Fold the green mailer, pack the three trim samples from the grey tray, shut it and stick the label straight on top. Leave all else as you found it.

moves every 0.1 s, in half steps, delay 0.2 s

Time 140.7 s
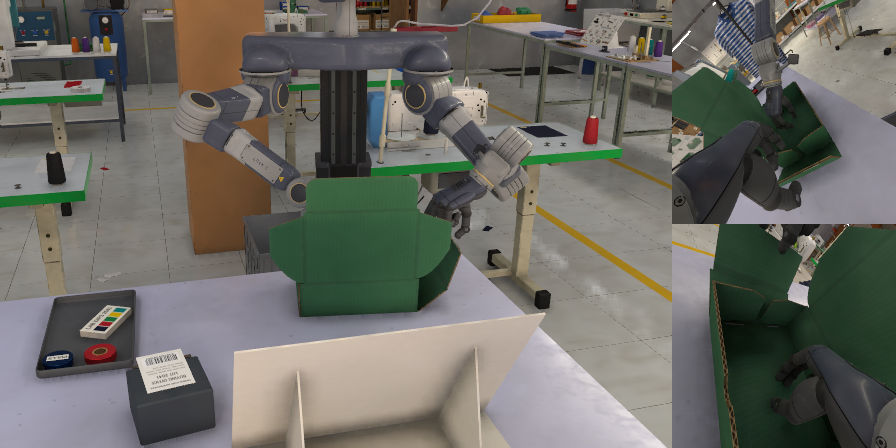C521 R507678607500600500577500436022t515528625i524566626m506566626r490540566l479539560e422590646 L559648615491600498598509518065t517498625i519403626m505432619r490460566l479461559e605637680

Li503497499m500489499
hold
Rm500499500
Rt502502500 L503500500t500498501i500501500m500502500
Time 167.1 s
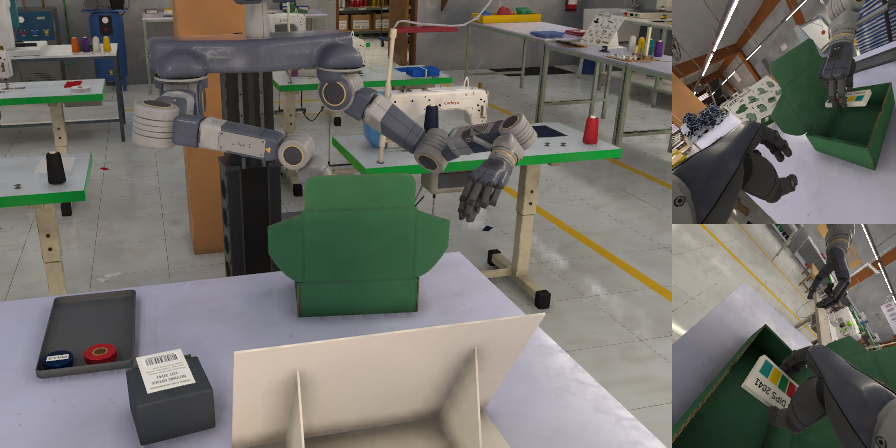C521 R508654609502598483600500510050t515516624i524581625m506581625r490543556l478542551e405589621 L573639621471593477546534582025t515474625i524433625m507433625r490460566l478461560e565628713

R494572501
R494568501e507540504
R494560501e510532503
R496544502
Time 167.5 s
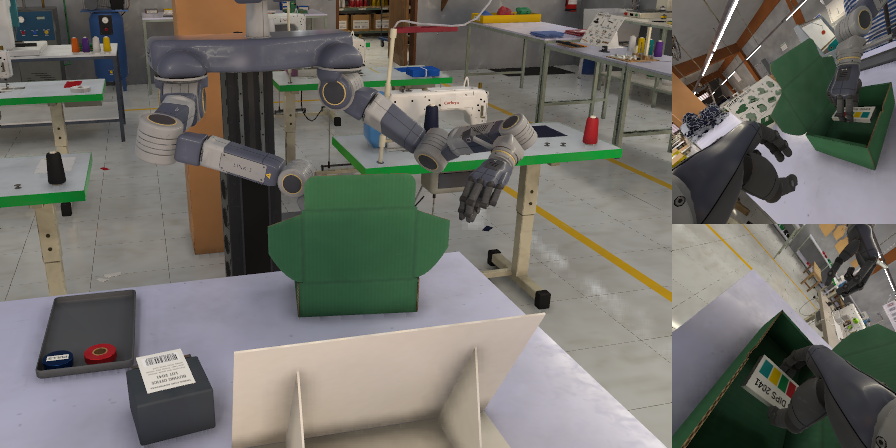C521 R507672609502599483600500510050t515516624i524581625m506581625r490543556l478542551e406598621 L573639621471593477546534582025t515474625i524433625m507433625r490460566l478461560e565627713

R497526503t500513499i499494500m500493499
R497510503t500510499i499495500m500495499
Rt500507499i500497499m500496499
Rt500503500i500499500m500499500
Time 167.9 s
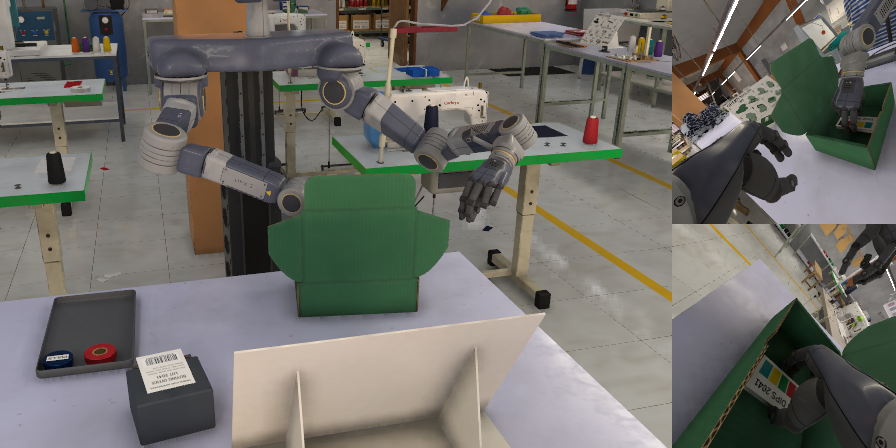C521 R507678609502598483600500510051t515516624i523581626m506581625r490543556l478542551e407602622 L573639621471593477546534582025t515474625i524433625m507433625r490460566l478461560e565627713

R497498500t500499500i500501500m500501500
Rt500498500i500502500m500502500
Rt500497500i500503500m500503500
Rt500498500
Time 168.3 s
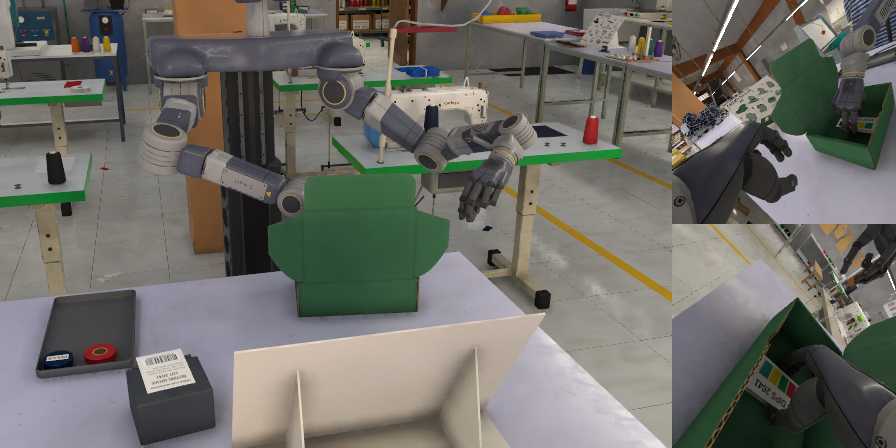C521 R507678609502598483600500510056t515513624i524584625m507584625r490543556l478542551e407602622 L573639621471593477546534582025t515474625i524433625m507433625r490460566l478461560e565627713

Rt500497500i501500500m500501500r500499501l500499501
Ri500499500m500499500r500497503
Rt500495500i500503500m500503500r500498506l501498505
Rt500495500i500504500m500504500l501499504
Rr500500503
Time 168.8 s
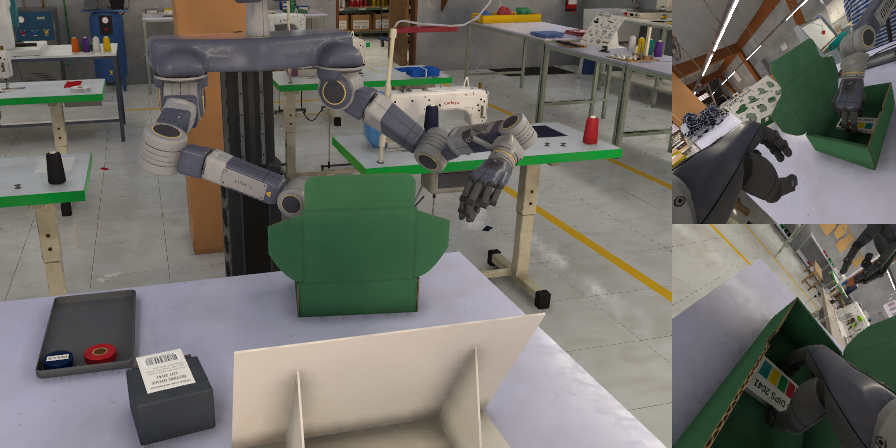C521 R507678609502598483600500510060t515509625i524585625m507585625r490540559l478540553e407602622 L573639621471593477546534582025t515474625i524433625m507433625r490460566l478461560e565627713

Rr500500502l500500502
R497490503r500500502
R497450503r500500502l500500502
R496406502r500500502e488448495
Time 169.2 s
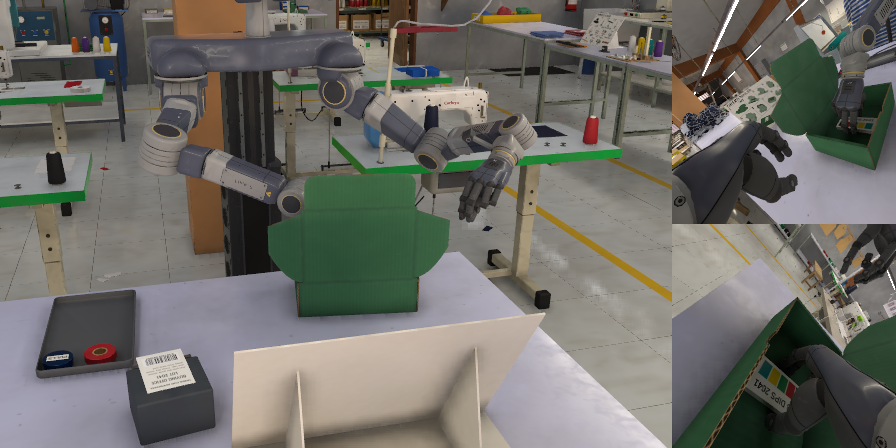C521 R507676609502599483600500510067t515506625i524588625m507588625r490540563l478540557e407602622 L573639621471593477546534582025t515474625i524433625m507433625r490460566l478461560e565627713

R493388499r500500502l500500502e485436496
R483396499500502500500t500499500e478444498 Le502500494
R451422496503510500500r500500501e451454503
R417448488503518500500i500501500m500501500l501500501e423460509
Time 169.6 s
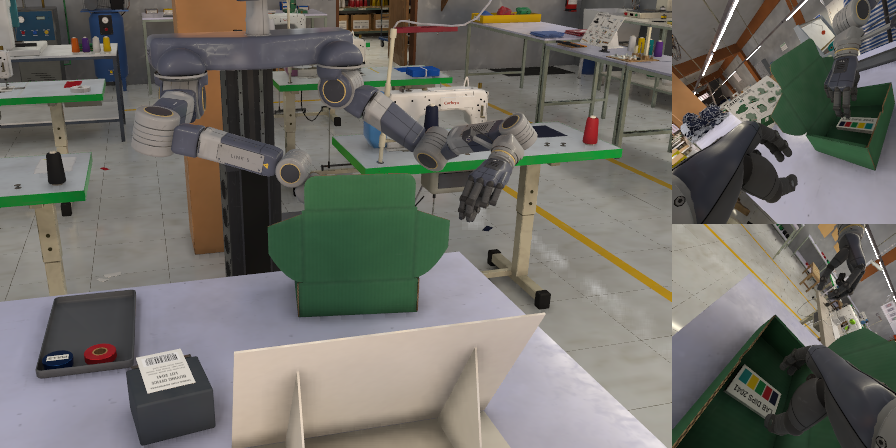C521 R505653609502598483600499508068t515505625i524588625m507588625r490540566l478540559e403589621 L573639621471593477546534582025t515474625i524433625m507433625r490460566l478461560e565627713

R389472483501524498500e399468518
R376484483503526497500e392480527
R372490482504526498500e391484537
R373490480504526498500t500499500e396484546
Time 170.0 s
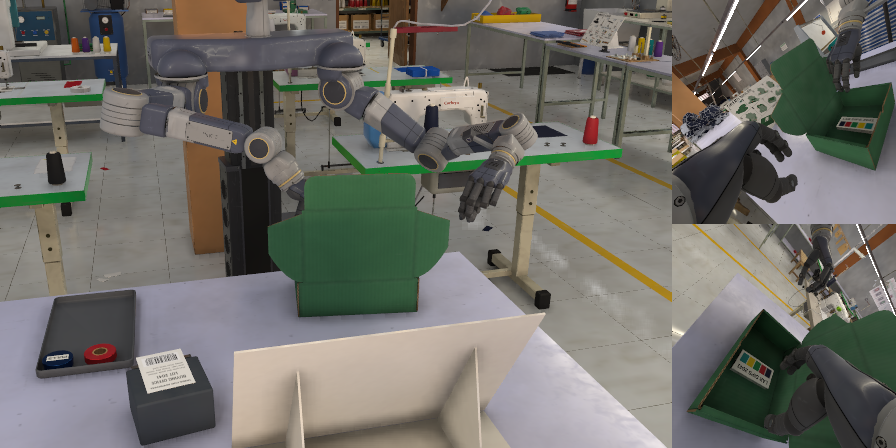C521 R481648605500599484599498490069t515505625i524589625m507589625r490540566l479539560e382581625 L573639621471593477546534582025t515474625i524433625m507433625r490460566l478461560e565627713

R373492480504526498500e399488556
R377492479504526498500i500501500m500501500e408492561
R391494469504526498500e428496555
R412500456504528498500e457504537
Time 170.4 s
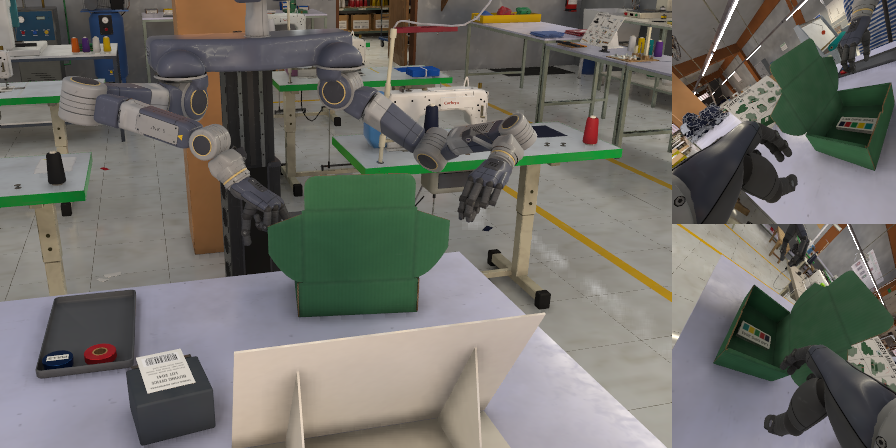C521 R457646601500599487596497473070t515504625i524589625m507589625r490540566l479539560e359578637 L573639621471593477546534582025t515474625i524433625m507433625r490460566l478461560e565627713

R438508433504538498500
R463514417507548498500
R480520405507552498500
R485524402504552498500e548496462
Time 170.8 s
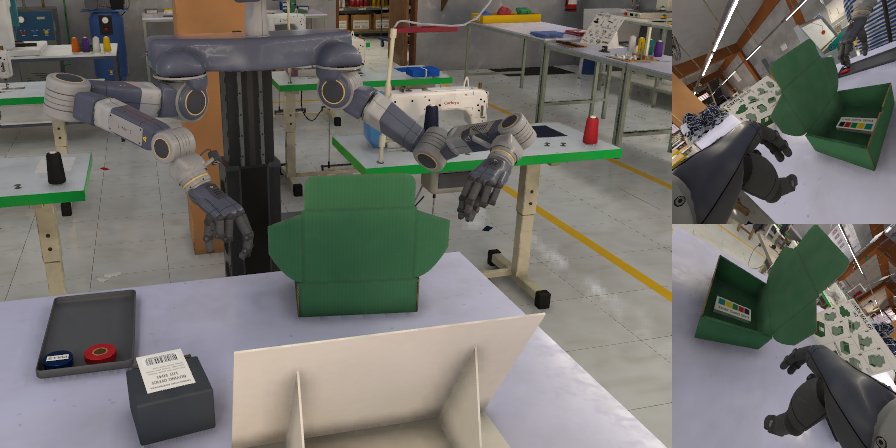C521 R442648587499600491585496447070t515504625i524590625m507590625r490540566l479539560e354579641 L572639621472593477546534582025t515474625i524433625m507433625r490460566l478461560e565627713

R468524411503544497500e533504473
R445522426503536497500e513514487
R417524444501528498500e486522507
R395522457501522498500e471524520
